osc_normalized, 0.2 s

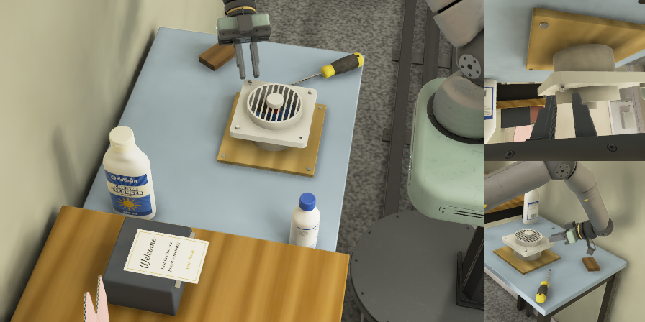R 497 -32 837, -31 81 -49, -94 -35 0, 18. Camera 279 1111 1932, 13 -63 -77, -98 -20 0

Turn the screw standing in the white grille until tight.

[-0.001, 0.017, 0.013, -0.380, -0.193, 0.219, 0.67]
